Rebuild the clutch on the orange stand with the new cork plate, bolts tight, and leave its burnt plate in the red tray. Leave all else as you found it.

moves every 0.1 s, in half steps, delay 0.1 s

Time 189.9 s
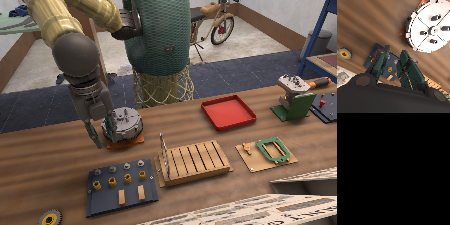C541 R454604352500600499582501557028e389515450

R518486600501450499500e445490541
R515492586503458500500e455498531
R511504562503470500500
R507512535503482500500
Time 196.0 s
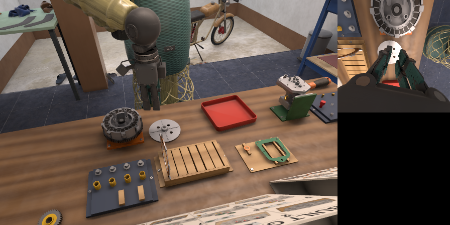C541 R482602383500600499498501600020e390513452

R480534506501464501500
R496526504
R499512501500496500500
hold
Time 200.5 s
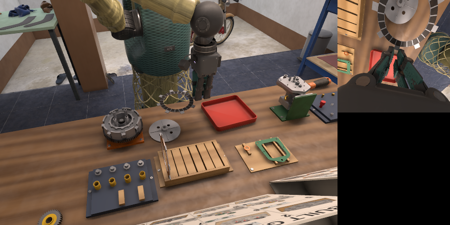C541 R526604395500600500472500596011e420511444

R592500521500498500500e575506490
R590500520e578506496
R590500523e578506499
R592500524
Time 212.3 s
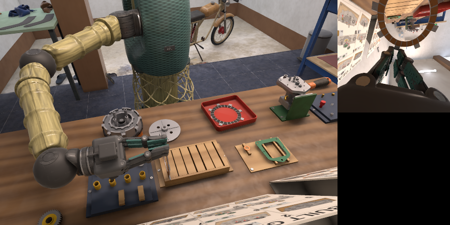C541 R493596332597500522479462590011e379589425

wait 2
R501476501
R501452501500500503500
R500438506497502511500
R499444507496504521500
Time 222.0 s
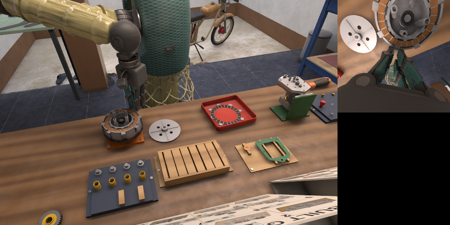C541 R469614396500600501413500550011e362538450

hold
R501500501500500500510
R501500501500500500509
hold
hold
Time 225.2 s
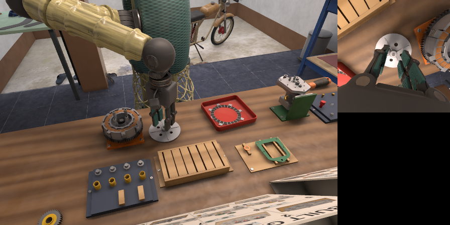C541 R492620380500600500413500550029e388537435

R503524500500498500500
R503528500
R501520501
hold
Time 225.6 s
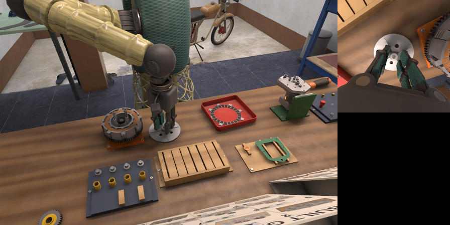C541 R493625380500600500413500549028e389539434

hold
R500498500500500500481
hold
hold
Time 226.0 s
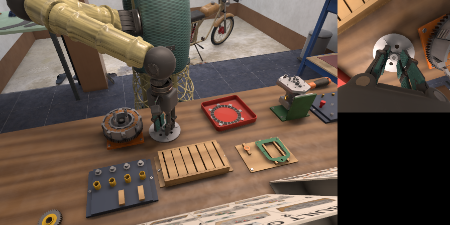C541 R493626380500600500413500549028e389539434

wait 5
R501498501
hold
hold
R501466501
R501432501e494480514
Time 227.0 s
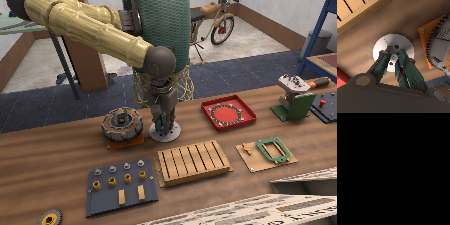C541 R493626380500600500413500549018e389539434

R500412503e494474517
R496412501e493472518
R476420499e480476523
R449430497e460484528
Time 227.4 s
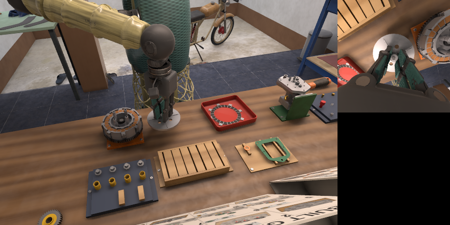C541 R492609380500600500413500549018e387534438

R421456497e439500532
R405482496e426512534
R400496496e424520534
R402498496e426522534
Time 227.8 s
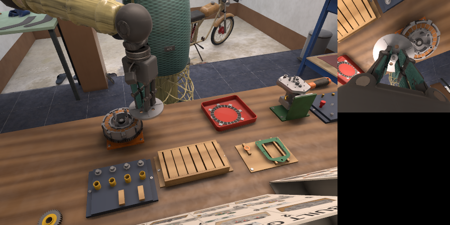C541 R477599379500600500413500549018e375533444

R421504497e442522527
R445510498
R473512499
R494506500
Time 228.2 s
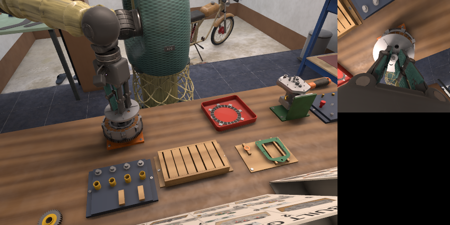C541 R459600378500600500413500549018e362538450

hold
hold
hold
R500500500
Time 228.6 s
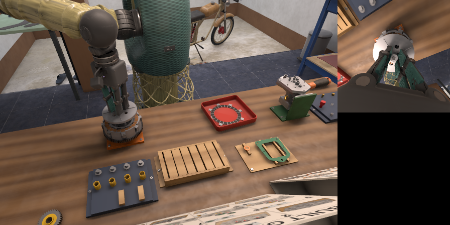C541 R458601378500600500413500549018e362538450

R499502501
R497506500
R497508500
R500510500
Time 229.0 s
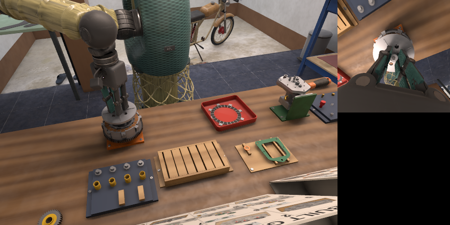C541 R458602378500600500413500549018e361538450

R501510501
R501510501
R501510501
R503516500
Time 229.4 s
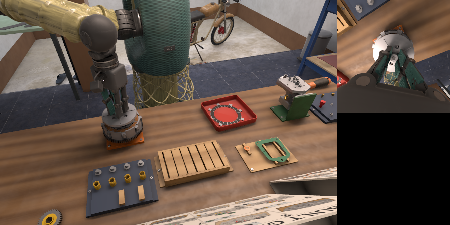C541 R458604378500600500413500549018e361539450

R503500500
hold
R500500500
hold
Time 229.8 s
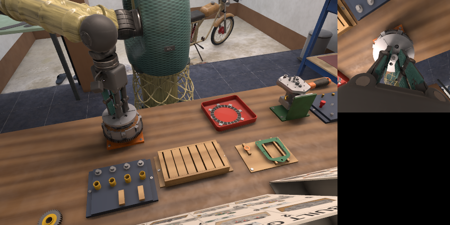C541 R458604378500600500413500549018e361539450

hold
hold
R501494501
R501490501
R501488501
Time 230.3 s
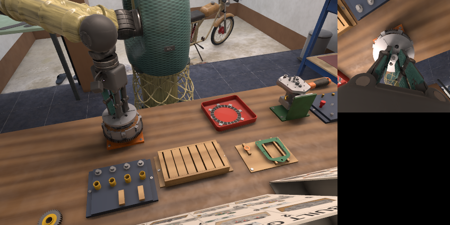C541 R458604378500600500413500549018e361539450

hold
R501502501
R501508501
R501510501
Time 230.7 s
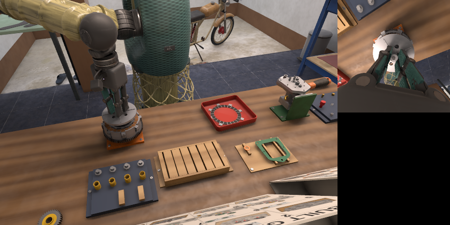C541 R458603378500600500413500549018e361538451

R501510501
R500510500
R500510500
R501510501
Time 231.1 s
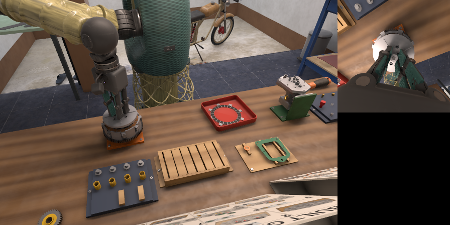C541 R458606378500600500413500549018e361539450

R500510503
R500510500
R500510500
R500510500
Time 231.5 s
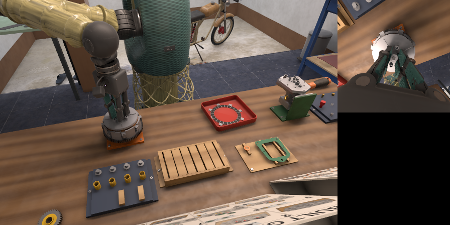C541 R458608378500600500413500549018e361540450

R501508501
hold
hold
R500500500500500500510
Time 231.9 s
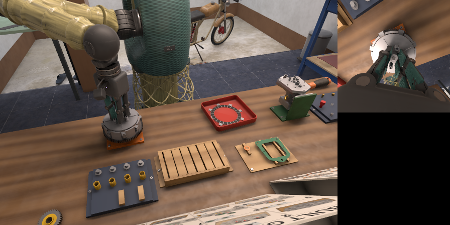C541 R458610378500600500413500549018e361540450

R500500500500500500505
hold
R500482500
R500458500500502500500e499494504
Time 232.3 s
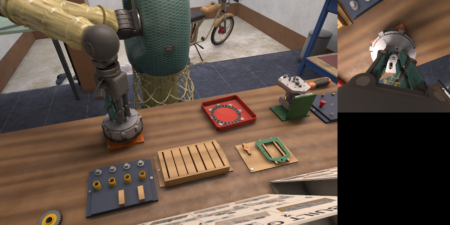C541 R458610378500600500413500549023e361540450

R499452484500524500500
R494466460500556500504
R492486438500584500500
R489502424500604500500e541482482
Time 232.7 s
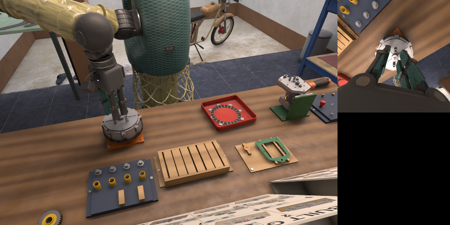C541 R457601372500600500431500572028e363537450

R486508418500614500500e545486477
R486510415499616501500e551486475
R486510415500614503500e555488473
R487510417499616501500e559490472
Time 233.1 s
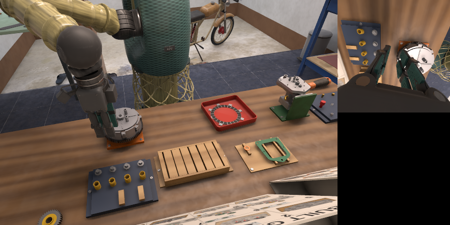C541 R454603354500600500508500600028e373533445

R487510414499616501500e561492473
R486510415499616501500e565496469
R487516417499614501500e567504468
R489524421499610501500e565514466
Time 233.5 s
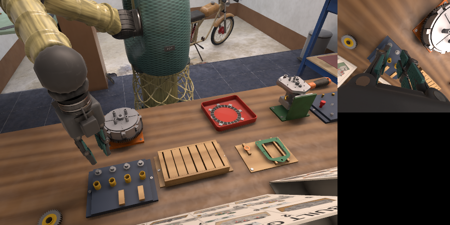C541 R450605336500600501582499558028e387532439

R492542443499578501500
R496556476497534500500
R499546496497510500500
hold
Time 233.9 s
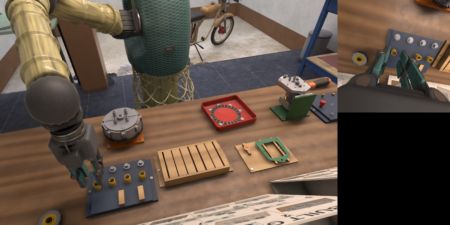C541 R449615326500600500599500515028e396536433

hold
R501498501
R500500500500500500492
R500508500
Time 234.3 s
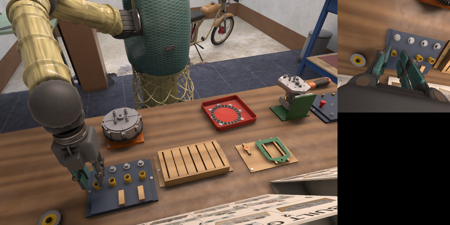C541 R449616326500600500599500514027e396536432

R503516500
R504522501
R503522500
R501514501
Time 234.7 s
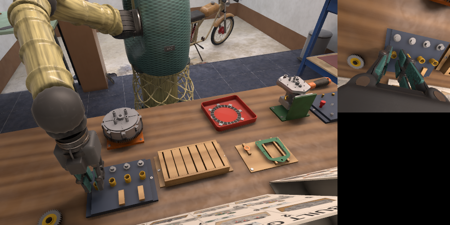C541 R449620326500600500599500514020e397537432

R501506501
R501502501
R500502500500500500489
R500500500
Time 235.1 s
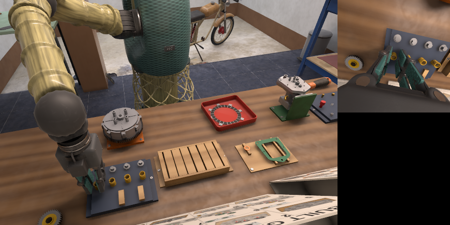C541 R449622326500600500599500514020e397538431

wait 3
R501498501500500500496
hold
hold
R501466501
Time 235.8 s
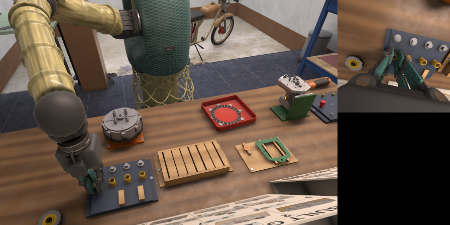C541 R449622326500600500599500514012e396538431

R500432503e500478511
R501412510500502500500e497470517
R501416521500510500500e494464523
R504442555500534500500e476448541
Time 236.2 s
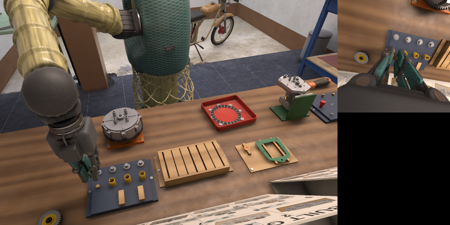C541 R449608327501600500599499513012e396534434

R507468592501556501500e457436559
R508478613501564501500e453432566
R508484616503566500500e457434571
R507488615503568500500e466436571
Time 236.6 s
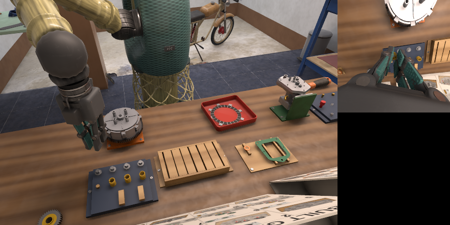C541 R450600346500600499596500473012e389521445

R507486615503568500500e473438572
R508486613503568500500e480438573
R508488607503564500500e489442571
R507498586503550500500e494456557
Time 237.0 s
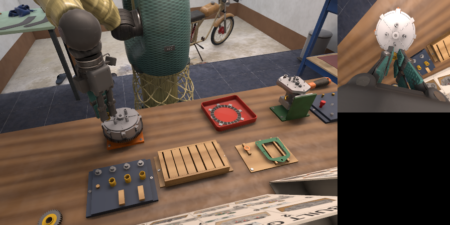C541 R452598371500600499571499429012e382507461

R504506558503536500500e499472535
R503510528503520500500
hold
R501504501500500500500
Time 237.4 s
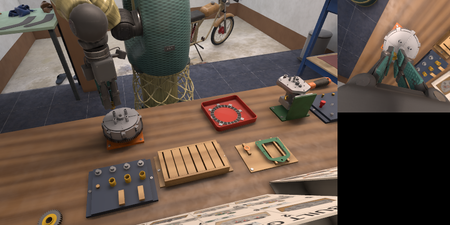C541 R452599381500600500553500415012e382500470

hold
hold
hold
R500508500
R500516500
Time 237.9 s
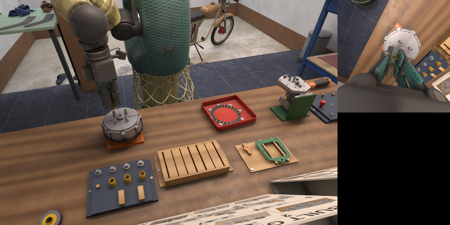C541 R452599381500600500553500415012e382500470

R500522500
R500524500
R500524500
R500522500
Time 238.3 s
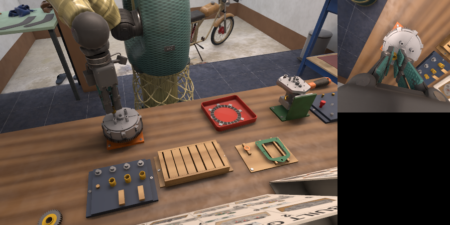C541 R452604381500600500553500415012e382501469

hold
R501504501
hold
hold
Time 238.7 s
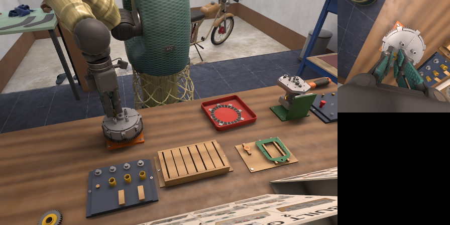C541 R452607381500600500553500415012e383501468

R500498500500500500510
R500498500500500500507e494506497
hold
hold
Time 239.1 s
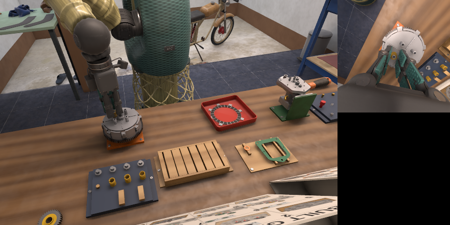C541 R452607381500600500553500415021e382502468

hold
R501488501
R501478496500498500500
R504476473500482500500
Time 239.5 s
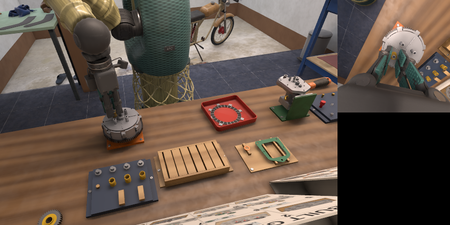C541 R452606381500600500553500415019e382502468

R507482445500464500509
R512496415500450500500e510546442
R513508400500438500500e517560427
R513514394500432500500e527564422
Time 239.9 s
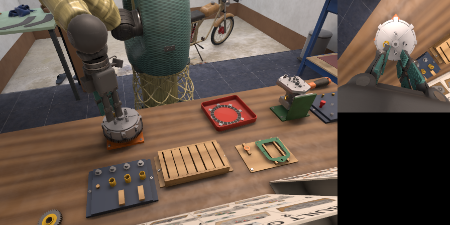C541 R454602370500600500572500430028e384507461

R516512391499432499500e536564425
R516512391497432500500e541564428
R514514393497432500500e547566431
R513522397497434500500e551566435
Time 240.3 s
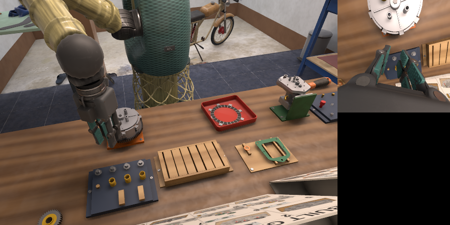C541 R456605347500600501597500474028e391521444

R514532410497442500500e548564444
R510544445497464500500
R504550479
R501532499
